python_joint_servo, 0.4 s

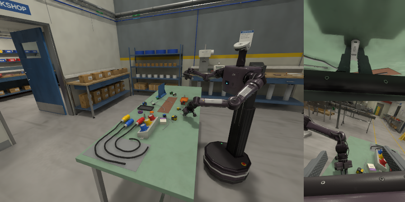R joints -13 67 33 111 -48 49 -137, 470 -268 377, 37 93 -7, 88 -33 33, 110. L joints 54 14 -58 60 -62 -11 -146, 582 -54 16, 11 -59 -80, 98 18 0, 13. Torso joints 768. Base. Camera 1129 1111 652, -15 -92 -35, -98 18 -4
right.servo_j([-0.228, 1.174, 0.568, 1.942, -0.846, 0.852, -2.385])
right.gripper.move(0.110)
left.servo_j([0.939, 0.247, -1.009, 1.052, -1.086, -0.200, -2.556])
left.gripper.move(0.013)
torso.move(0.768)
base.move(0.000, 0.000, 0.000)

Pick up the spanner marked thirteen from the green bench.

right.servo_j([-0.385, 1.081, 0.684, 2.100, -0.982, 0.552, -2.249])
right.gripper.move(0.070)
left.servo_j([0.971, 0.307, -0.953, 1.192, -1.192, -0.224, -2.402])
left.gripper.move(0.000)
